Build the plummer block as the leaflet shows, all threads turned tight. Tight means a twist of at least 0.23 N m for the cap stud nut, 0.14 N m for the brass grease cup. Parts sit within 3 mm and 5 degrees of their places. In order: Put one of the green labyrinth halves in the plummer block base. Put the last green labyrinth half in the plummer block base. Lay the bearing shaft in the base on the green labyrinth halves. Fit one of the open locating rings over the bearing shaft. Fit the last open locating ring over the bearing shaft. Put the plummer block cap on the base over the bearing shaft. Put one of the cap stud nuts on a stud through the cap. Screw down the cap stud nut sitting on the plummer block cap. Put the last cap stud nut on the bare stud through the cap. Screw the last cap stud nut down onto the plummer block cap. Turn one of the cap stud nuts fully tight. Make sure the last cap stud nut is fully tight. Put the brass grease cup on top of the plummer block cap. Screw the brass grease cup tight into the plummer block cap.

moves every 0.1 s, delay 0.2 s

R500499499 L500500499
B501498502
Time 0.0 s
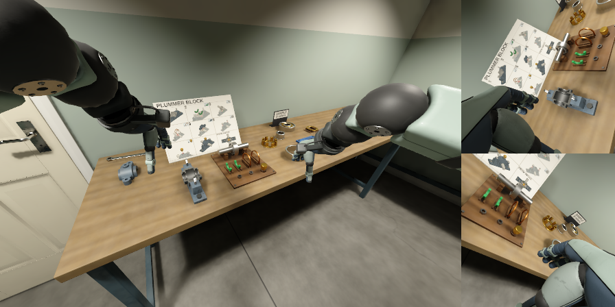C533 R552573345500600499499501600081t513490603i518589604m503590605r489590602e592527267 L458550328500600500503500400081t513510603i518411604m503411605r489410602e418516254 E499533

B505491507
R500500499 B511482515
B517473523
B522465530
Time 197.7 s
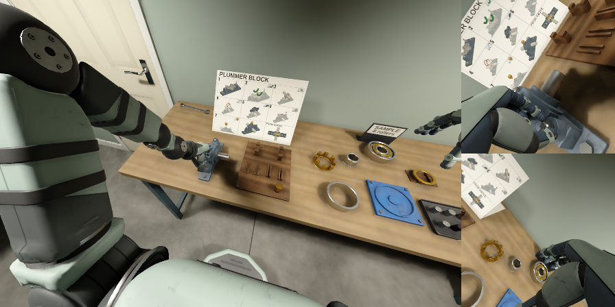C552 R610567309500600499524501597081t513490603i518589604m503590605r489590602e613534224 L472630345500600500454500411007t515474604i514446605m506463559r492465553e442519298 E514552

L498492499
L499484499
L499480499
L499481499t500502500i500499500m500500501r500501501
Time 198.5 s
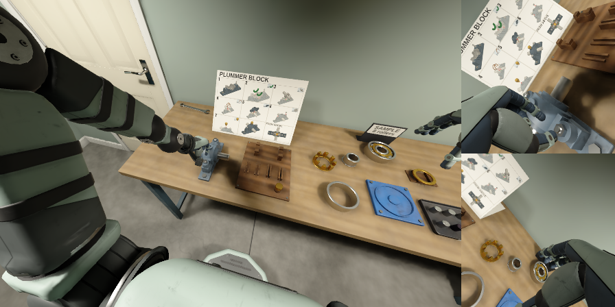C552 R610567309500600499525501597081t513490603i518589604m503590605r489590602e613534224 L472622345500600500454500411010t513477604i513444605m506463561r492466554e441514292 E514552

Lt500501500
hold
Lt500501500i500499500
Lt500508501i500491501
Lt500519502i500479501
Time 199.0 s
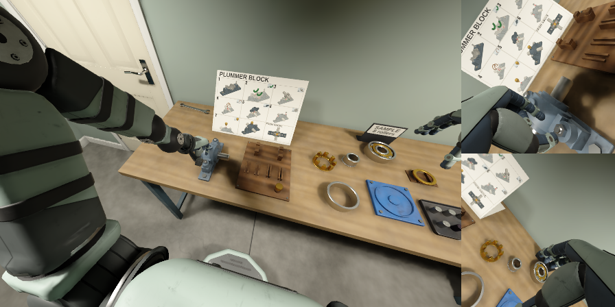C552 R610567309500600499525501597081t513490603i518589604m503590605r489590602e613534224 L472622345500600500454500411013t513478604i512443606m505463562r492466555e441514291 E514552

Lt500527500i500474499
Lt500525498i500477497
hold
Lt500508498
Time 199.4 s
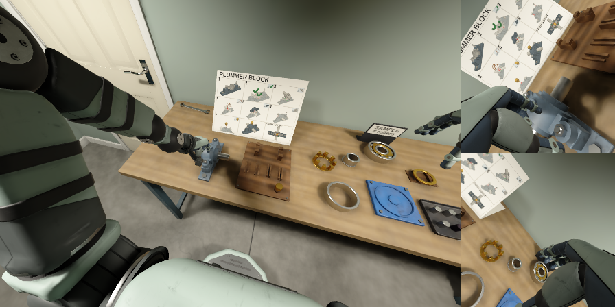C552 R610567309500600499525501597081t513490603i518589604m503590605r489590602e613534224 L472622345500600500454500411039t512495607i512424607m505463562r492466555e441514291 E514552

hold
hold
L500499503500503500500t500499500i500501500
L501499507500505500500t500496501i500505501
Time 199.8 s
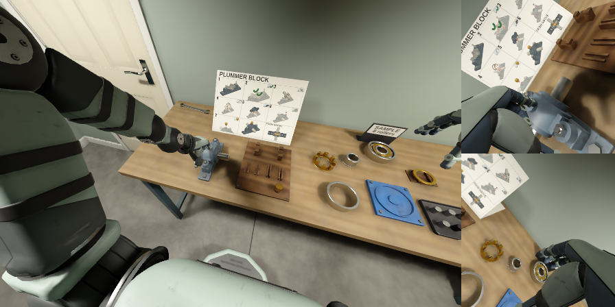C552 R610567309500600499525501597081t513490603i518589604m503590605r489590602e613534224 L472622345500600500454500411060t512510603i512413604m505463562r492466555e441514291 E514552

L502500512500508500500t500493501i500508498
L504500516500510500500t500491498i500508493
L504499518500511500500t500489493i500508490
L504499517500511499500t500489488i500507487
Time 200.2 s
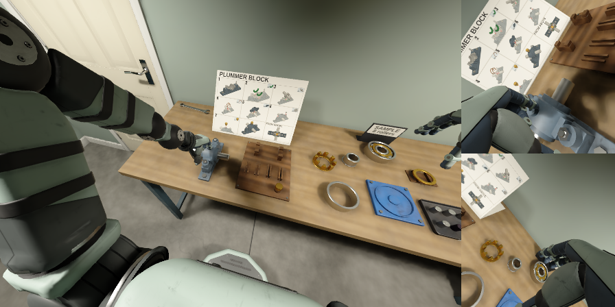C552 R610567309500600499525501597081t513490603i518589604m503590605r489590602e613534224 L473622348500600500448500414054t513507604i512419606m505463562r492466555e440516293 E514552

L503500516501511499500t500490488i500508491
L503499517501511500500t501490492i501509495
L504499517500511500500t501490496i501510499
L505499517500510500500t501490499
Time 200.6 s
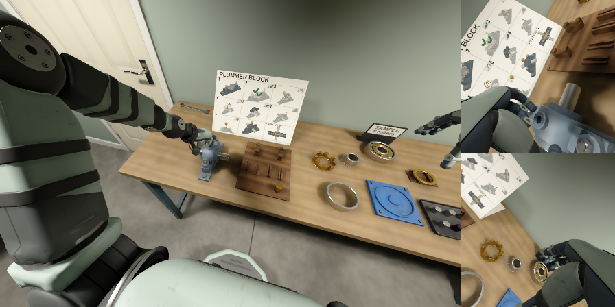C552 R610567309500600499525501597081t513490603i518589604m503590605r489590602e613534224 L475622355500600500437500422036t513494596i513429594m505463562r492466555e438519298 E514552

L504499517500510499500t500495500i501505500
L504499517500511500500t500498500i501504500
L504500516500511500500
L504500516501511500500t500499500i500502500
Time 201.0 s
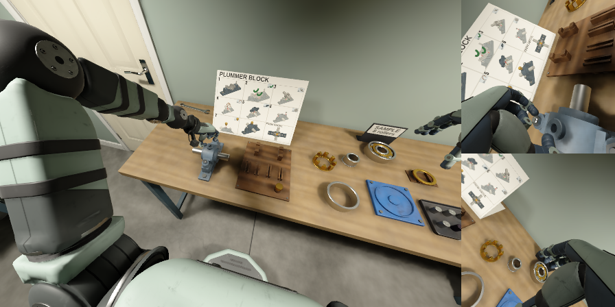C552 R610567309500600499525501597081t513490603i518589604m503590605r489590602e613534224 L477622363500600500424500435018t514482591i514440592m505463562r492466555e438524303 E514552

L503501517501512499500t501497500
L504502517500512499500t500499500i500501500
L503505515500511500500t500497498i500505498m500500499
L502509512500508500500t500499500i500500499m500501500
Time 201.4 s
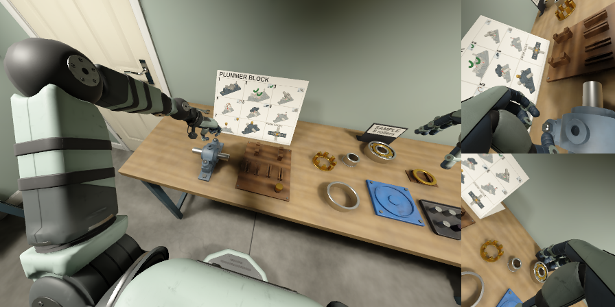C552 R610567308500600499525501597081t513490603i518589604m503590605r489590602e613534224 L479622371500600500414500448016t514481591i514443592m505463562r492466555e438530308 E514552

L501513507t500498500i500499500
L501516503m500500501
L500515500
L500513499
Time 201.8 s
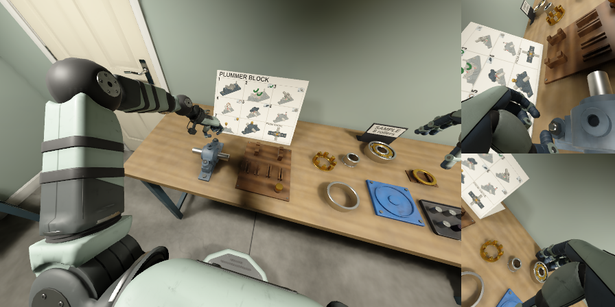C552 R610567308500600499525501597081t513490603i518589604m503590605r489590602e613534223 L480625376500600499409500458012t514479590i515445591m505464562r492466555e439537313 E514552

L499508499
hold
hold
hold
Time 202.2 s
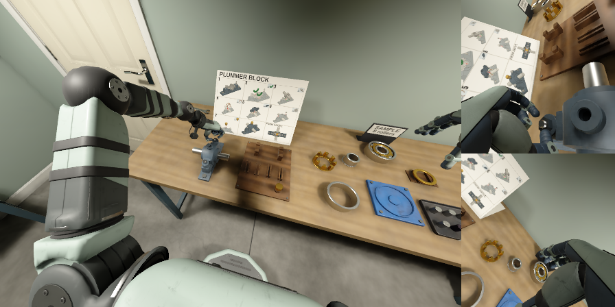C552 R610567308500600499525501597081t513490603i518589604m503590605r489590602e613534223 L480632376500600500409500459012t514478591i514443591m505463562r492466555e440540316 E514552

L499502499500498500500t500497500i500503500
L499504499501497500500t500495500i500505500
hold
L499501499500499500500i501505500
Li500501500
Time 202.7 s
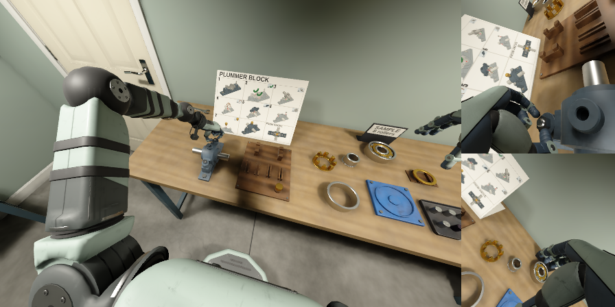C552 R610567308500600499525501597081t513490603i518589604m503590605r489590602e613534223 L480633376500600500410500456009t514476591i514445592m505463562r492466555e440541316 E514552

Lt501500498i501504498
L499500499500505500500t501492495i502511494m500500498r500500498
L500500499500510500500t502485491i503517489m500500497
L499499499500513500500t502483491i504518489r500500497
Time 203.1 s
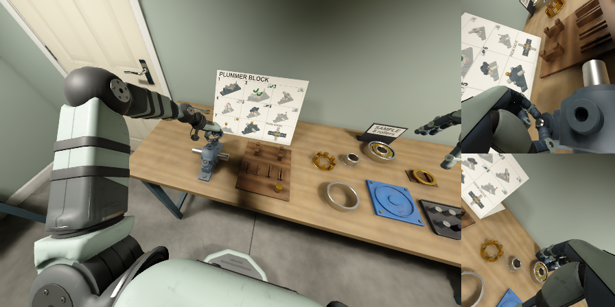C552 R610567308500600499525501597081t513490603i518589604m503590605r489590602e613534224 L480633376500600500410500456006t514474590i515447592m505463562r492466555e440541316 E514552

L499499499500514500500t502481490i504519488m500500497
L499499499500513499500r500500498
L499500499501513499500m500500497r500500498
L499500499501513500500r500500498
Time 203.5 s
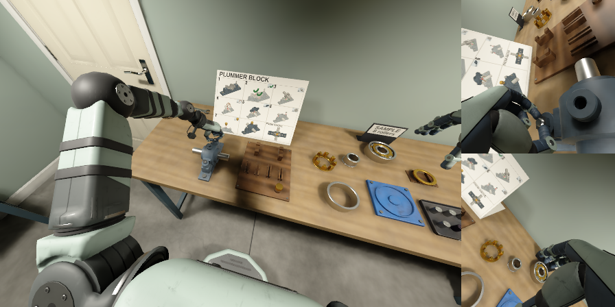C552 R610567308500600499525501597081t513490603i518589604m503590605r489590602e613534223 L480633376500600500404500471005t516473590i515448592m505463559r492466552e440544317 E514552

L499500499500513500500
L499500500500513500500m500500498r500500498
L499500500500514500500
L499500499500514500500
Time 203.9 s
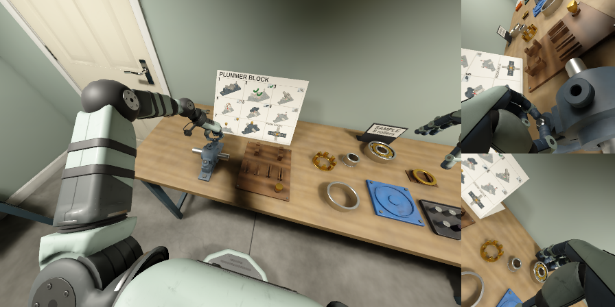C552 R610567308500600499525501597081t513490603i518589604m503590605r489590602e613534223 L480633377500600500401500489005t516473590i515448592m505463556r492466550e440548319 E514552

L499500499500513499500t499482489i504520486m501500498r500499499
L499500499500513499500
L499500499500513500500
L499500499500513500500m500499499r500499499
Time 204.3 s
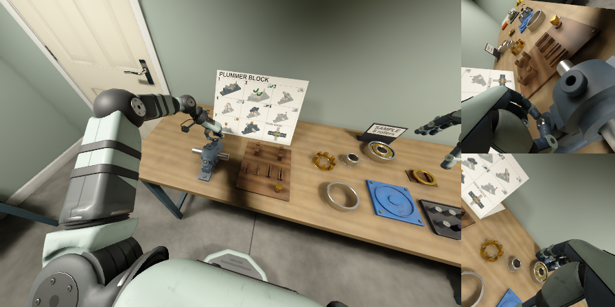C552 R610567308500600499525501597081t513490603i518589604m503590605r489590602e613534223 L480633377500600500400500509005t518473590i515448592m505463555r492466549e440554321 E514552

L499500499500514500500
L499500499500514499500
L499500499501513499500
L499501499501513500500
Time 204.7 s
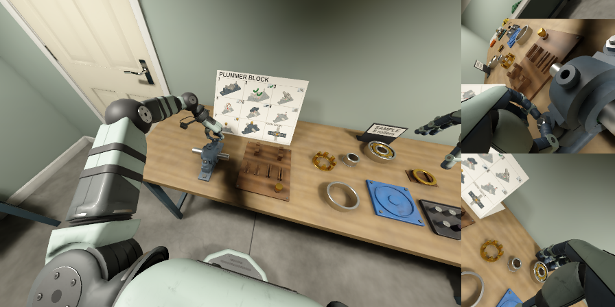C552 R610567308500600499525501597081t513490603i518589604m503590605r489590602e613534223 L481633377500600500404500527005t519473590i515448592m506463553r492465548e440561323 E514552

L499501499500514500500
L499501499500514500500
L499501498500514500500
L499501498500514500500t493482489i505521485r499499499
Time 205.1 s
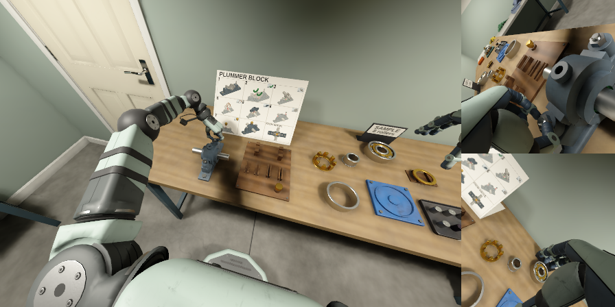C552 R610567308500600499525501597081t513490603i518589604m503590605r489590602e613534224 L481633377500600500411500545005t521473590i515448592m506462553r492465547e442569325 E514552

L498501498500513500500
L498501498500508499500
hold
L498501498500502500500
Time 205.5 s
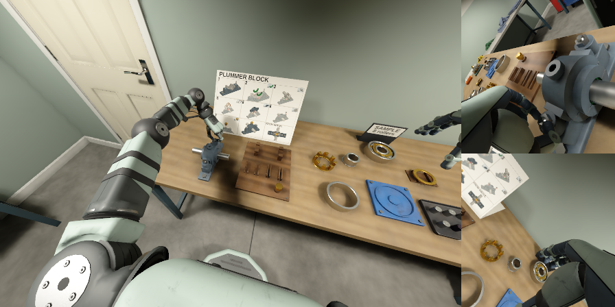C552 R610567308500600499525501597081t513490603i518589604m503590605r489590602e613534224 L481633377500600500419500559005t522473590i515447593m506462553r491464547e446576326 E514552

Lt491483489i505521484
hold
Lt494486492i504517489
L497501497500500500500t497495498i502507497
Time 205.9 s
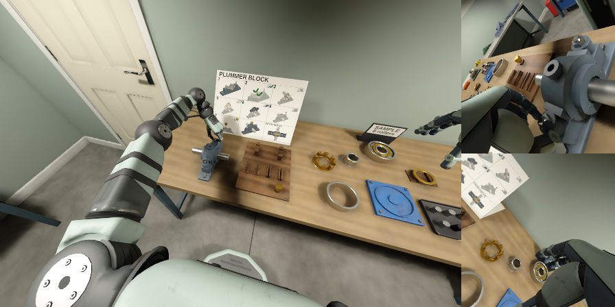C552 R610567308500600499525501597081t513490603i518589604m503590605r489590602e613534224 L481633377500600500422500563005t522472590i515447593m506462553r491464546e447577326 E514552

L497501497500499500500t500501500i500499500
hold
L497500497500499500500i500499500
L498498497500498500500t501502500i500499500
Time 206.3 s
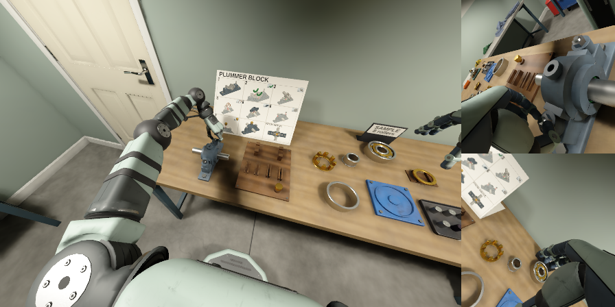C552 R610567308500600499525501597081t513490603i518589604m503590605r489590602e613534224 L481633377500600500422500562005t522472590i515447593m506462553r491464546e446577325 E514552

L498496497t501504500i500498499
L499496497t498507501i500495499m500501503r500501503
L499496498t494507501i499495498m500501506r501502505
Lt493505500i500497499m500502506r501502506
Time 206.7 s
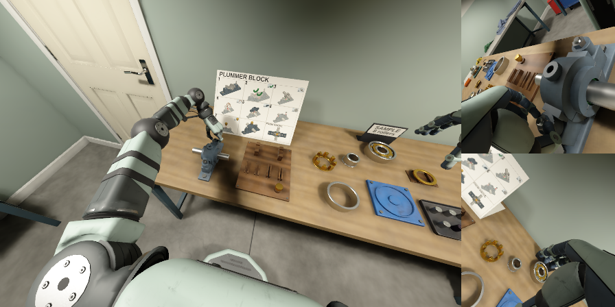C552 R610567308500600499525501597081t513490603i518589604m503590605r489590602e613534223 L481632376500600500420500560009t523474590i514444593m506462553r491464546e445575325 E514552

Lt494502500m500500505r500502505
Li500501500m500500504r500501504
Lt498500500r500500503
hold
